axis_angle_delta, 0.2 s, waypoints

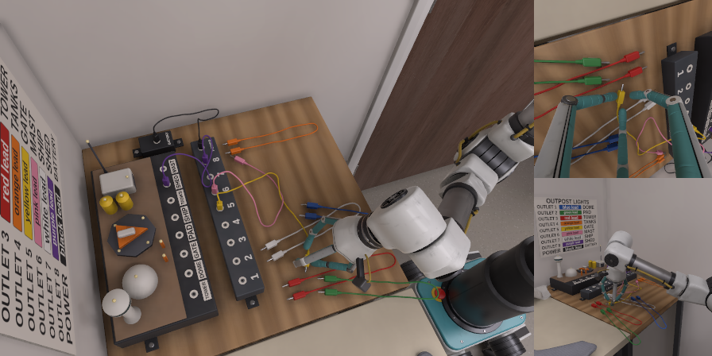R 551 -177 18, 34 -22 -92, 59 -71 39, 28, tips 0 -18 199, 18 10 200, -20 11 199. Base. Camera 756 39 802, -20 -47 -86, -95 32 5

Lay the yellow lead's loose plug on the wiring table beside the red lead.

position: 0.0 0.0 0.5; gripper: 2.9; thumb: 0.0 -0.4 0.1; index: 0.0 0.0 0.0; middle: 0.2 -0.1 0.0
base: 0.0 0.0 0.0
